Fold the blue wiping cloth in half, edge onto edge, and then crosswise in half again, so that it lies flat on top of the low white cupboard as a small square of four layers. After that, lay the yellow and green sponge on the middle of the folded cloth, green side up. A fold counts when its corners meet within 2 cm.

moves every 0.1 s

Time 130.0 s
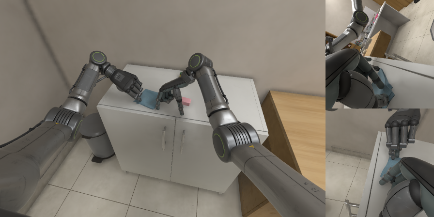C544 R507633386493594466409508541075t518487647i519608651m508552589r488548579l475546571e553600318 L469633405548587513433527570003t518459648i519430649m508448589r488452579l475453570e415607341 E513545

R495502501
R496502501i498505499
Ri499505499
Ri499506498
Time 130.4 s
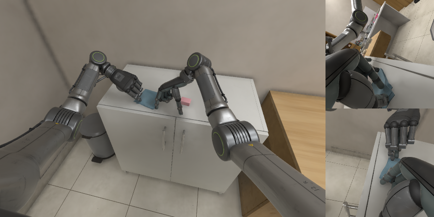C544 R506633387493594466409508542076t518487647i518611651m508552589r488548579l475546571e553598318 L469633405548587513433527570003t518459648i519430649m508448589r488452579l475453570e415607341 E513545

R499502499i499507498
hold
Ri499505499
hold
Ri500503500
Ri500501500
hold
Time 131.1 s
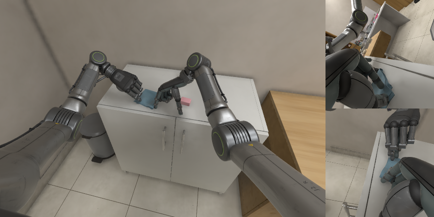C544 R506633387493594466410508542078t518487647i518615650m508552589r488548579l475546571e553598318 L469633405548587513433527570003t518459648i519430649m508448589r488452579l475453570e415607341 E513545

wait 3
R503501496
R505500493
R507498492
R508496493i501498501
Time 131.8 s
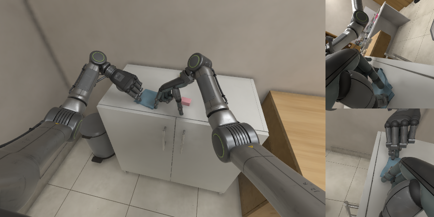C544 R507633386493594466410509542079t518487647i518617649m508552589r488548579l475546571e553600317 L469633405548587513433527570002t518459648i519430649m508448589r488452579l475453570e415607340 E513545

R506492495i501497501
R502489498i500503500 Lt500501500
R496489502i500508498 L500499498
R493492504i500508498
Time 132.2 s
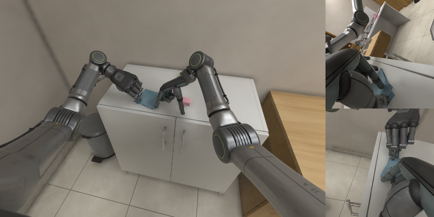C544 R508631385494594465410509542080t518487647i518619649m508552589r488548579l475546571e553600317 L469633405548587513433527570003t518460648i519430649m508448589r488452579l475453570e415607340 E513545

R491497505
R491501505
R494504504 L501499498501498502500
R496506502 L502500498502496504500
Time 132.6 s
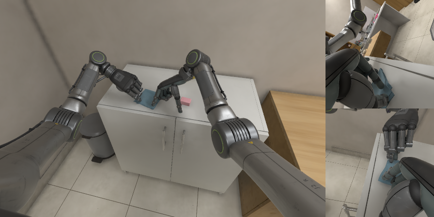C544 R505630387494593465410510542083t518487647i518624648m508552589r488548579l475546571e552596319 L469633405548587513433527570003t518460648i519430649m508448589r488452579l475453570e414607340 E513545

R499507500 L503500498503494505500t500501501
R500507499 L503500498503493505500
L503500498503494504500
L503501498503495504500
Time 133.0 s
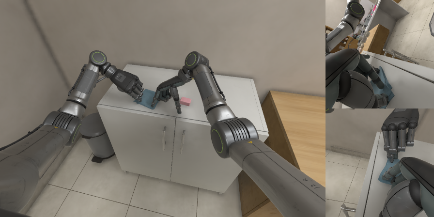C544 R504633388494594465410509542083t518487647i519624648m508552589r488548579l475546571e552596319 L469633405542589519427520566002t517459648i519430649m508448589r488452579l475453570e413610338 E513545

Ri499500500
L503500498
L504500497
L505500497t501502500
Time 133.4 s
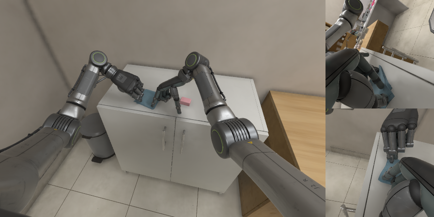C544 R504633388493594466410509542083t518487647i519624648m508552589r488548579l475546571e552596319 L470633405539589522425517564003t517460648i519430649m508448589r488452579l475453570e413611337 E513545

L506500496
L506500496
L506500496t502500500
L506500496t502499500
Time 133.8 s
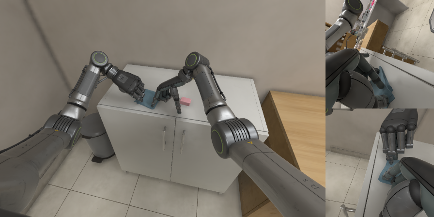C544 R504633388493594466409509542083t518487647i519624648m508552589r488548579l475546571e552596319 L471633404539589522425517564005t517462648i519430649m508448589r488452579l475453570e413612337 E513545

L505500496
Ri498501500 L505500496t503498500
hold
hold
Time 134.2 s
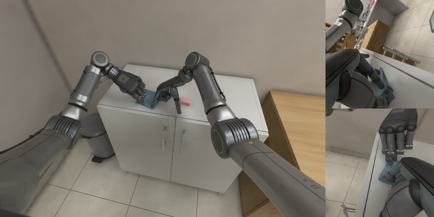C544 R504633388493594466409509542083t518487647i518624648m508552589r488548579l475546571e552596319 L472633404539589522425517564004t517461648i519430649m508448589r488452579l475453570e414613336 E513545

hold
hold
Lt502498500
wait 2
L502500498
L503500497
L504500497t502500500
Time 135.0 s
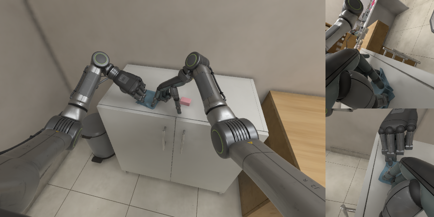C544 R504633388493594466409508542083t518487647i518624648m508552589r488548579l475546571e552596319 L473633403539589522425517564002t518459648i519430649m508448589r488452579l475453570e414613336 E513545

L505500496
L505500496
hold
L504500497
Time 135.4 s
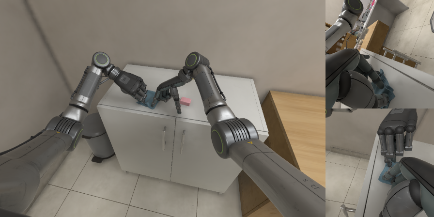C544 R504633388493594466409508542083t518487647i518624648m508552589r488548579l475546571e552596319 L474633402539589522425517564003t518460648i519430649m508448589r488452579l475453570e414613336 E513545

Lt501500499
hold
hold
Lt501500500
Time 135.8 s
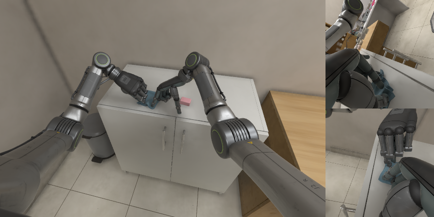C544 R504633388493594466409508542083t518487647i518624648m508552589r488548579l475546571e552596319 L474633402540589522425517564003t518460647i519430649m508448589r488452579l475453570e415614336 E513545

hold
hold
L500500499498500498500
L499499500496500495500t501499501
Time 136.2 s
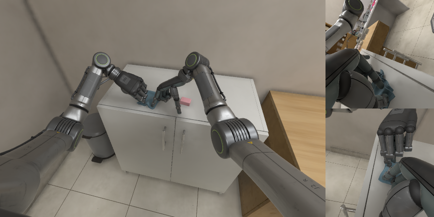C544 R504633388493594466409508542083t518487647i518624648m508552589r488548579l475546571e552596319 L474633402540589521425519564003t518460647i519429649m508448589r488452579l475453570e415614336 E513545

L499499500493500493500
L499499501492500491500
L499499501492500491500
L499499501493500492500t501500500
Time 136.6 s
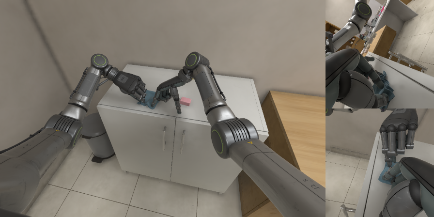C544 R504633388493594466409508542083t518487647i518624648m508552589r488548579l475546571e552596319 L474633402548587514428530562002t518459648i519429649m508448589r488452579l475453570e414612337 E513545

L500500500495500494500
hold
Lt501501500
hold
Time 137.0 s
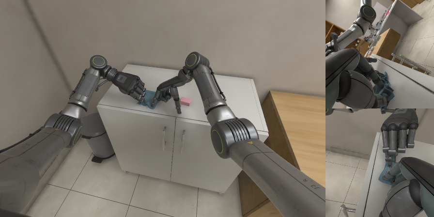C544 R504633388493594466409508542083t518487647i518624648m508552589r488548579l475546571e552596319 L474633402551585511429535561002t517459648i519429649m508448589r488452579l475453570e414611337 E513545

hold
R502501498i499501499
R503501497 Lt502502500
R504501497
R505501496
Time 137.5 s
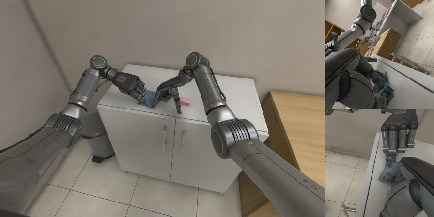C544 R505633388493594466409508542082t518487647i518623648m508552589r488548579l475546571e552597319 L474633402551585511429535561003t518459647i519429649m508448589r488452579l475453570e414611337 E513545

R506501496i499503499 Lt502502501
R506501496 L501499499
R505501496
R504501496
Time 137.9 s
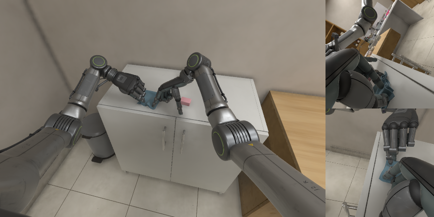C544 R506633387493594466410509542084t518487647i518627647m508552589r488548579l475546571e553598318 L474633402551585511429535561003t518459648i519429649m508448589r488452579l475453570e414611337 E513545

L501498499t502502501
Ri500497501 L500496500
L497495501
Ri500496501 L494495503501499501500
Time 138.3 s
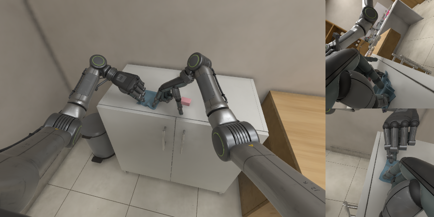C544 R506633387493594466410509542084t518487647i518627647m508552589r488548579l475546571e553599318 L473632403551585511429535561004t519461649i519429649m508448589r488452579l475453570e414611337 E513545

Ri500496501 L492497503502499502500
Ri500496501 L492499504503498504500t499499499
R502501498i500496502 L494501502504497506500
L497502501505496508500
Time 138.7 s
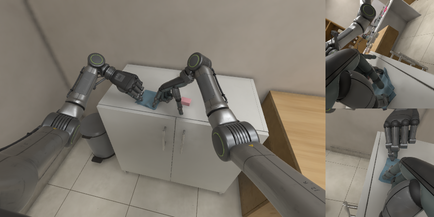C544 R506633387493594466410509542083t518487647i518626647m508552589r488548579l475546571e553599318 L471632404547587515426530560003t519460648i519429649m508448589r488452579l475453570e412610338 E513545

Ri500496502 L500502499506496508500t499500500
L502501498506496508500
Ri499495501 L502501498
Ri499497501
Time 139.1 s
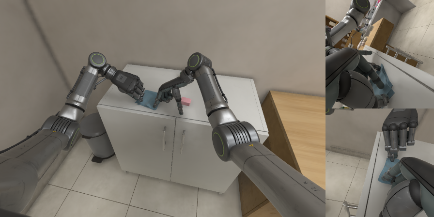C544 R506633387493594466410508542081t518487647i519621649m508552589r488548579l475546571e553599318 L470633404540589521422521559003t518460648i519429649m508448589r488452579l475453570e412612336 E513545

hold
Ri499501500
hold
Ri499501500
hold
Ri498501499
